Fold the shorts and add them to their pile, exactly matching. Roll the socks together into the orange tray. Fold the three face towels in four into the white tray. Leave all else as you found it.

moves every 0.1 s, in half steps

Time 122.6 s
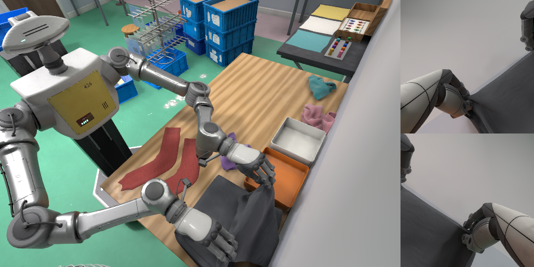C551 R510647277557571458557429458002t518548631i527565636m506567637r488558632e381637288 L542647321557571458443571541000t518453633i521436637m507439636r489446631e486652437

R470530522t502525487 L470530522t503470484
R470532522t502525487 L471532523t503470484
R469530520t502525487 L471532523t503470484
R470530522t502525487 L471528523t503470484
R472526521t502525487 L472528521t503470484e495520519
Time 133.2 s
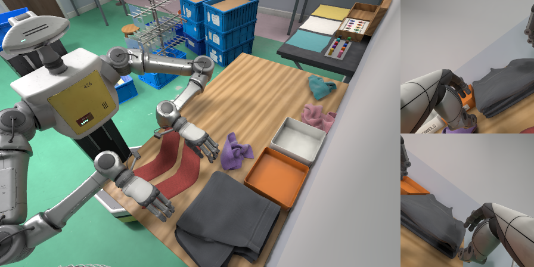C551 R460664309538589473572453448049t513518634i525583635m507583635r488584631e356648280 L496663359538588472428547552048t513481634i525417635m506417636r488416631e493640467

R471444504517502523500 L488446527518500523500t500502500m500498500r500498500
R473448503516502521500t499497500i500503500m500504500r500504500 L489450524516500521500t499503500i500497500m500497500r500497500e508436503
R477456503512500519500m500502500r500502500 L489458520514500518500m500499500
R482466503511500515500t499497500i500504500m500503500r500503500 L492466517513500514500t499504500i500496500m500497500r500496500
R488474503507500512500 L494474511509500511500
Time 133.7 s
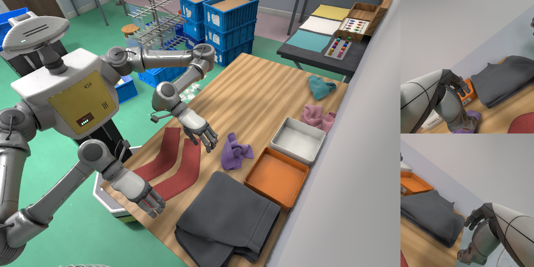C551 R454653310523596484578472443057t513514634i525588635m507587635r488588631e357636277 L493653364522596484422527557057t513486634i525412635m506413636r488412631e495625469

Ri500502500 L497486508t500502500i500498500
R496494502t500499500
hold
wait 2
R498500501
L497498499
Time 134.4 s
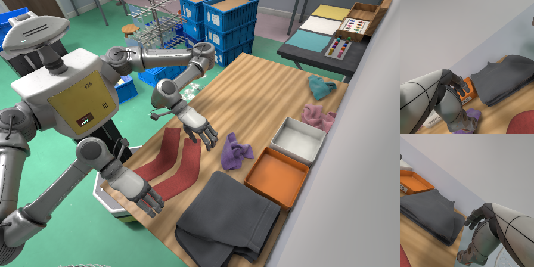C551 R453652310521597485578474443059t512513634i525589635m507588635r488589631e357635277 L493652365521597485422526557059t512487634i525411635m506412636r488410631e495623469

hold
hold
hold
R514500498499498498500t500503500i500497500m500497500r501498500
R533502495498498496500t500505500m500499500r501495500e512500503
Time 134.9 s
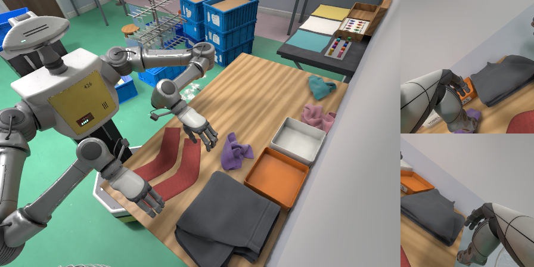C551 R454652310521597485578474443059t512513634i525589635m507588635r488589631e358635277 L493652365521597485422526557059t512487634i525411635m506412636r488410631e495623469

R546506491498496494500t501516498i499491499m500496499r500495500
R554506490497494493500t500501500i500498500m500498500r500498500
R562506488495494493500t500501500i500497500m500495500r500497500 L498500501
R569506488494494492500t500500501i500496501m500496501r500495500
R575508487496494491500i500496500m500495500r500495500
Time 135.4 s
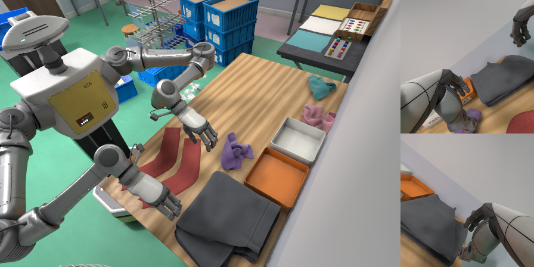C551 R468654307526595483579469447046t514520634i525582635m507583635r489583631e365637280 L493652365521597485422526557059t512487634i525411635m506412636r488410631e495623469

R579508486495492489500t501504500i500496500m500495500r500495500
R583510486493492490500t501504500i500495500m500495500r500495500e542510521
R584512483493492490500t501504500m500495500r500495500e543508523
R586510482495492489500t501504500i500495500m500495500r500495500e543510525
R585510481495492489500t501504500i500495500m500495500r500495500e544510527
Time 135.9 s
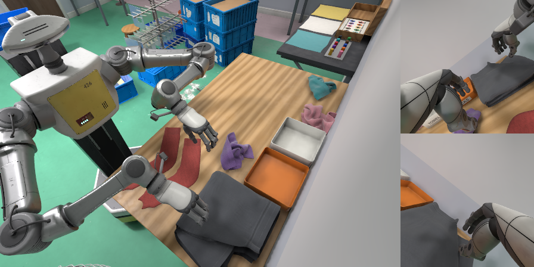C551 R490657303533592481580462454032t515526634i525575635m507575635r489574631e375639285 L493652365521597485422526557059t512487634i525411635m506412636r488410631e495623469

R583512481496494491500t501504500i500495500m500495500r500495500
R581512480496494491500t501504500i500495500m500495500r500495500
R576514480496494491500t501504500i500495500m500495500r500495500
R572514480497496493500t501504500i500495500m500495500r500495500
R565514479498498494500t501504500i500495500m500495500r500495500
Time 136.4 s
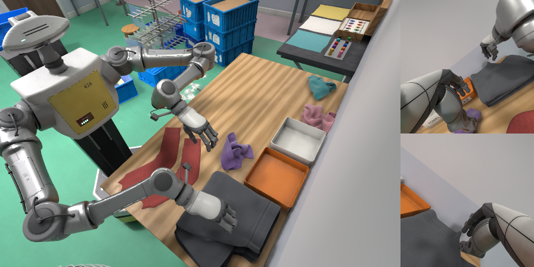C551 R513661297540589480580455460017t516533634i525566636m507566635r489565631e387641294 L493652365521597485422526557059t512487634i525411635m506412636r488410631e495623469

R558516479498498494500t501504500i500495500m500495500r500496500
R553518477t501504500e544500537
R551522476t501504500
R551526476t500506499i500496499m500498499
R549532477t501512496i499492497m500496498
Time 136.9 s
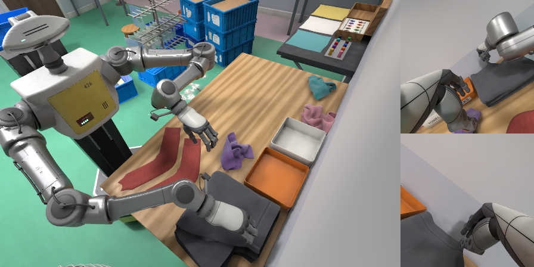C551 R528667292542589480580453461005t517540634i525560635m507561635r489562631e398641303 L493652365521597485422526557059t512487634i525411635m506412636r488410631e495623469

R545532478t500501500i500501500m499500500
R537532480m500501501
R527530486t499496502
R516524491
R504520494
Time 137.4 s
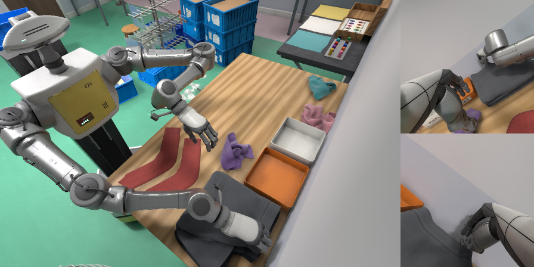C551 R538676287542588480579453461004t517540634i525561635m507560635r489562631e408642316 L493652365521597485422526557059t512487634i525411635m506412636r488410631e495623469

R498518494
R494516496
R491512495
R486508488
R482506484
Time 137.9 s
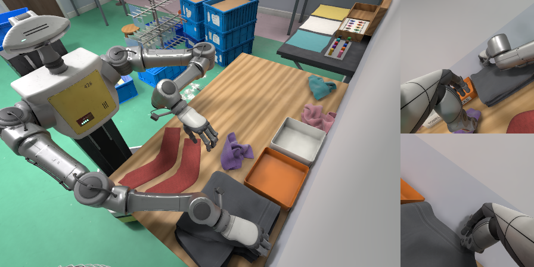C551 R538680285543588480579453461004t517541635i525561635m507561635r489562631e408645317 L493652365521597485422526557059t512487634i525411635m506412636r488410631e495623469

hold
R492500497
hold
Rt500499500
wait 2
R494498501
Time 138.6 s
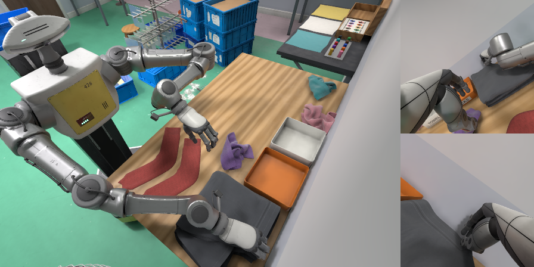C551 R537681284543588480579453461004t517541634i525561635m507561635r489562631e407645316 L493652365521597485422526557059t512487634i525411635m506412636r488410631e495623469

R493498499t500499500
R493498499
hold
hold
R487500490t500498500
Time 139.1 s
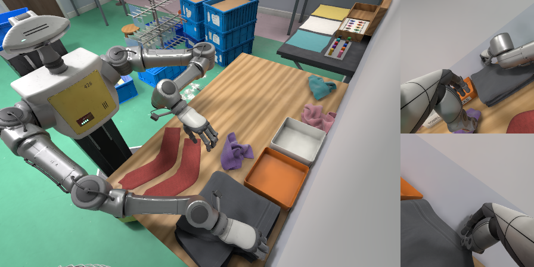C551 R536681284543588480579453461004t517541634i525561635m507561635r489562631e406645315 L493652365521597485422526557059t512487634i525411635m506412636r488410631e495623469

R482502484
R481508482
R487512490t500498501
R490514491
R492514492t499499500i500498499m500498499r500497500
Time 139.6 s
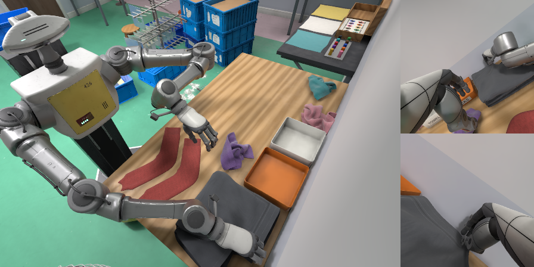C551 R534682281543588480579453461001t518544633i525561635m507561635r489562631e404647313 L493652365521597485422526557059t512487634i525411635m506412636r488410631e495623469

Rt500503499i499495499m500497499r500493500
Rt500505498i499494498m500496498
Rt500504499
R496506500t499502500m500499500
Rt499501500i500497499
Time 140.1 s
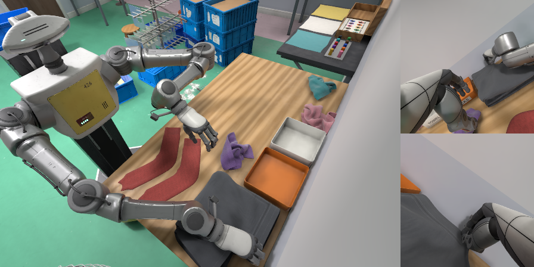C551 R533683280543588480579453461000t518548631i524559635m507557634r489555631e404647313 L493652365521597485422526557059t512487634i525411635m506412636r488410631e495623469

Rt499500500
Rt499498501i500497499
Rt499496502i499498500
Rt499495502i499499500m499500500
R497502499t499494502r500499500
R496488500i500498499
R494470501t499494502e499478487
R489452500i500499500
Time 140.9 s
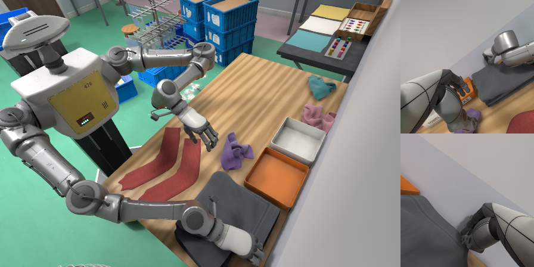C551 R533681280542588480579453461000t518544633i524558635m506558635r489554631e403646311 L493653365521597485422526557059t512487634i525411635m506412636r488410631e495623469

R486442502t499497501m501500501
R476448506501500502500i500501501m501502501r500502500
R467458510502500504500t500498500i500502500m500503500r500506500
R450466515502500506500t499495500i500505500m500506500r500508500
R434468520503500507500t500499500i500502500m500502500
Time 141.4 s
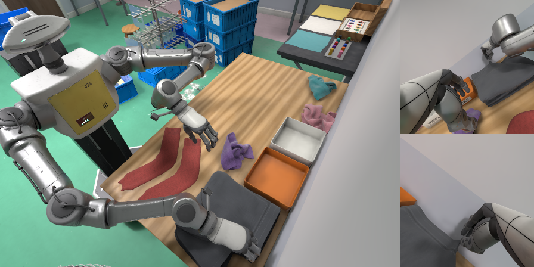C551 R526669282541589480580454461005t517540634i524561635m506561635r489559631e396640301 L493652365521597485422526557059t512487634i525411635m506412636r488410631e495623469

R419468524504500509500t499496500i500504500m500504500r500506500e439484444
R408470529507500510500t500498500m500502500e437480445
R401474534507500512500t499495500i500505500m500505500r500506500e434478448
R400474535506498513500t500498500i500502500m500502500r500502500e436478453
R401478534506498513500t499496500i500504500m500504500r500504500e439478459
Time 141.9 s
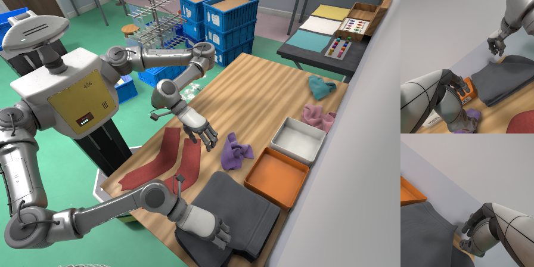C551 R506663288534592483583462459015t516535634i524566635m507566635r489567631e378636286 L493652365521597485422526557059t512487634i525411635m506412636r488410631e495623469

R402478531507500512500t500498500i500502500m500502500r500502500
R411480530507500512500t499495500i500505500m500505500r500505500
R421484528506500513500t500498500i500502500m500502500r500502500
R436486523505500511500t499496500i500504500m500504500r500504500
R451488517503500507500t499497500i500503500m500503500r500503500
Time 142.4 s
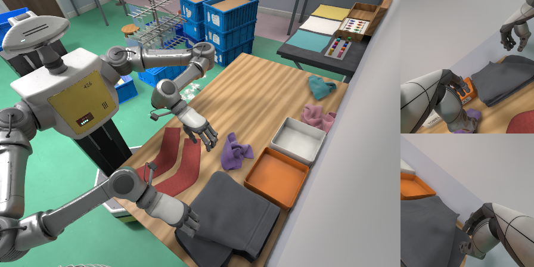C551 R481658296525596487586472458024t515531634i524571635m507571635r489572631e365632279 L493652365521597485422526557059t512487634i525411635m506412636r488410631e495623469

R474492509
R491498504
hold
R498498501501500502500
hold
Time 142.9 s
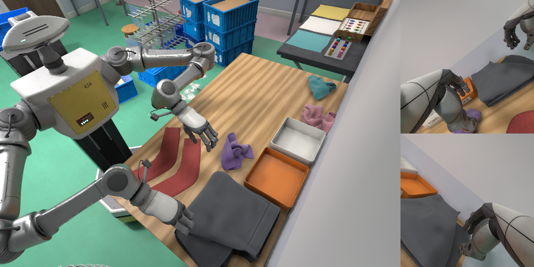C551 R478657297523597488587474458029t515528634i524573635m507573635r489574631e363631278 L493652365521597485422526557059t512487634i525411635m506412636r488410631e495623469

hold
hold
hold
R501500502
R502500504
R501498502
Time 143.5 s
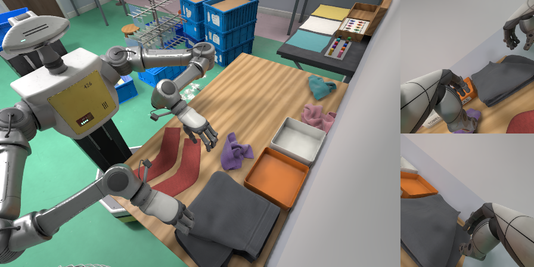C551 R478657298523597488587474458029t515528634i524573635m507573635r489574631e363631278 L493652365521597485422526557059t512487634i525411635m506412636r488410631e495623469

hold
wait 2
B496501500
B486504500
B471509500
B458513501
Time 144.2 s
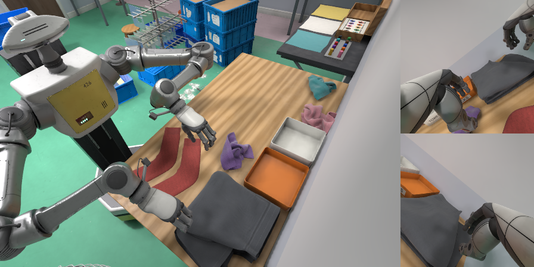C551 R476658301523597489587475457029t515528634i524573635m507573635r489574631e360630283 L490653368521597486422525557059t512487634i525411635m506412636r488410631e492623474

B448516501
B443518501
B444518501
B450515501
B461512501
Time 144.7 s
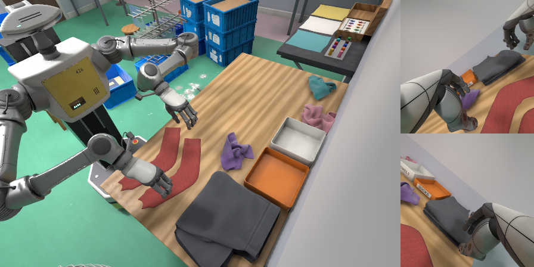C551 R459657324523597488587474458029t515528634i524573635m507573635r489574631e344631306 L474652392521597485422526557059t512487634i525411635m506412636r488410631e475623497

B474508501
hold
hold
hold
hold
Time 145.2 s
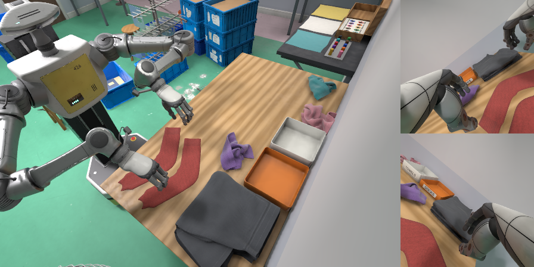C551 R455658331523597489587474458029t515528634i524573635m507573635r489574631e340631312 L469653398521597485422525557059t512487634i525411635m506412636r488410631e471624503

hold
hold
hold
hold
hold
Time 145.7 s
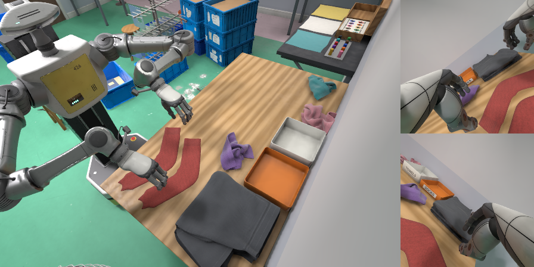C551 R455657331523597488587474458029t515528634i524573635m507573635r489574631e340631312 L469652399521597485422526557059t512487634i525411635m506412636r488410631e471623503

hold
R496498502 Lt500499500i500501500r500501500
R494500501500494500500t500499500i500501500m500501500r500501500 L501502502500506500500
R489504500499486503500t500498500i500502500m500502500r500502500 L503508501503514501500m500501500
R486508497500480504500m500502500 L504512500505520502500
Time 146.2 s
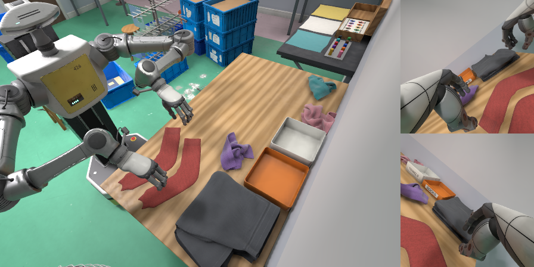C551 R454658331523597489589475462031t515527634i524574635m507574635r489575631e338630311 L469653399520597485424525560058t513486634i525412635m506412636r488411631e470624505

R481510497501478506500t500498500 L506512499505522502500r500501500
R480512498501474506500t500498500i500502500m500502500r500501500 L509516500503526503500t500499500i500501500
R480512498501472506500r500502500 L509518500503530503500r500501500
R478514499501468506500t500498500i500502500m500502500 L509520500506532504500
R475514498501466506500t500498500i500502500r500502500 L511520500508534503500t500499500i500501500m500501500r500501500
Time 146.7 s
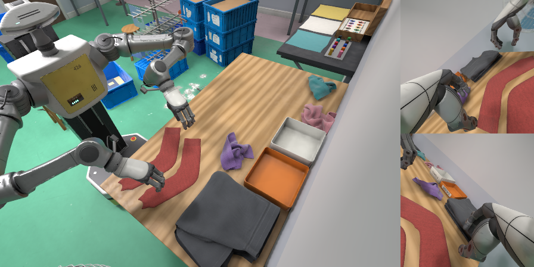C551 R449662331519598494597480484036t514525634i525577635m507577635r489578631e331628308 L471658398514598486441520578056t513486634i525413635m506413636r488412631e469623512

R474516496500466509500m500502500 L511522500508534503500t500496500i500502500m500502500
R474516496500466509500t500498500i500502500r500502500 L511524500506536504500t500499500i500501500r500501500
R474516496500464509500m500502500 L511524500506536504500t500497500i500502500
R474516496501464508500t500498500r500502500 L513522499506536504500t500500499i500501500r500501500
R477516497501466508500t500498500i500501500m500502500 L511522500506534504500t500500499e502480499
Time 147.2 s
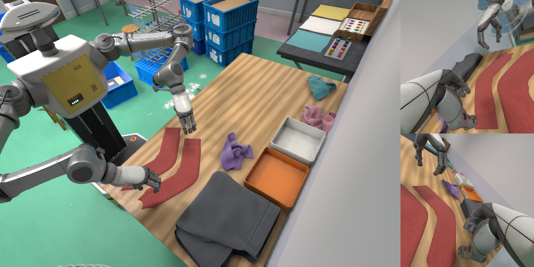C551 R443666330514599498598487513041t514523634i525579635m507580635r489580631e325623307 L474664398508599489465513593052t513483634i525415635m506414636r488413631e469621516

R478514499501468508500i500502500r500502500e502480499 L511520500506532504500t500501500m500501500r500502500
R478514499500468509500t500498500 L510518498506532504500r500501500
R480512498499470507500i500502500m500501500 L508516499506530504500t500499501i500501500r500501500
R481510497501474506500t500498500m500502500r500501500 L506516499505526502500t500499500
R482510499501478506500i500501500r500502500 L504514500505522502500t500499500i500501500m500501500r500501500
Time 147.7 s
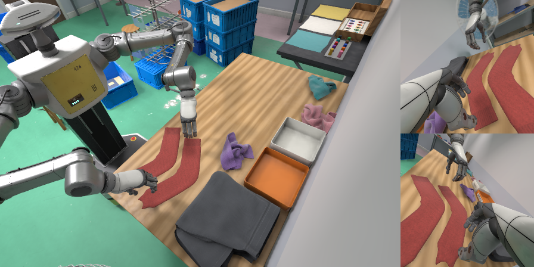C551 R437671329506600502591493542046t514520634i525582635m507582635r489582631e324620306 L477670398501600494495506600051t513483634i525416635m506415636r488415631e469617514

R485508500500482504500t500498500i500502500m500502500 L504510500503518501500t500499500
R489504500499486503500 L504508500503514501500
R494500501501492502500i500501500 L503504501503508501500
hold
hold
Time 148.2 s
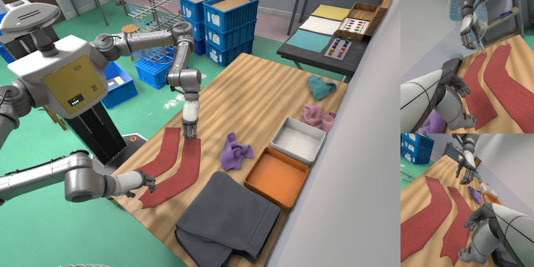C551 R435672329504600503586495551050t513518634i525584635m507584635r489584631e325621306 L478672398499600496505504600049t513482634i525416635m506416636r488415631e470617512

L496498502
hold
hold
R500512500 L498510501
R500524500 L498522501
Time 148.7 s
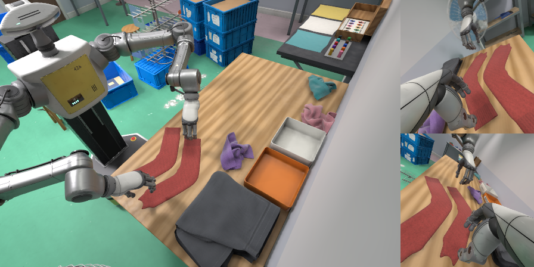C551 R435672329504600503586495551050t513518634i525584635m507584635r489584631e325621307 L478672398499600496505504600049t513482634i525416635m506416636r488415631e470618512

R502536499 L500536500
R502542499 L500542500
R502546499 L498546501
R502544499 L499544503
R500538500e511518504 L499538503
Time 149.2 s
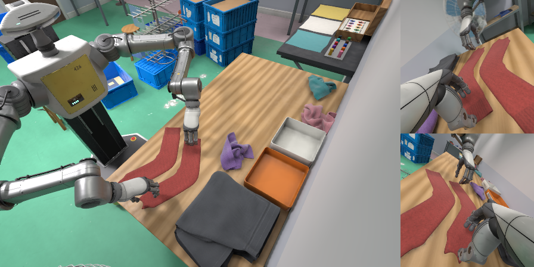C551 R436684328504600503586496551050t513518634i525584635m507584635r489584631e326627307 L478684397499600496505504600049t513482634i525416635m506416636r488415631e470624511

R498532501e508512503 L499532503
R498522501 L498522501
R498518501 L498518501
R498512501 L500512500
R498512501 L498512501
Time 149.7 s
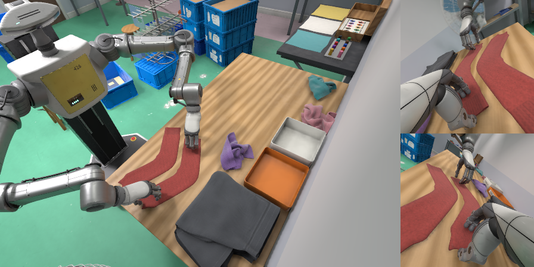C551 R436690328504600503586496551050t513518634i525584635m507584635r489584631e327630307 L478690397499600496505504600049t513482634i525416635m506416636r488415631e469627511

R499508503 L498508501
R499506503 L498506501
hold
hold
R501504502r500498500 Lt500499500m500501500r500503500
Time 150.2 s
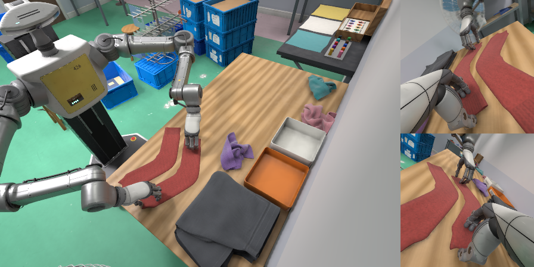C551 R436691328504600502586496551050t513518634i525584635m507584635r489584631e327630308 L478691397500600496505504600049t513482634i525416635m506416636r488416631e469628510

R502504504500500500500t500507500i500496500m500498500r500495500 L499504498t501489498i500506499m500504499r500506500
R502504504t501519498i499490499m500495499r500495500 L498504496t502477495i499513498m500507498r500506500
R504504505t502523496i499488498m500494498 L498504494t503465490i498519496m500511497r500504500
Rt503529492i499484497m500490498r500496500 Lt502471491i499517496m500511498r500505500
R502500506t502527490i499483496m499488498r500494500 L499500498497500499500t501482494i499513497m500509499r500506500
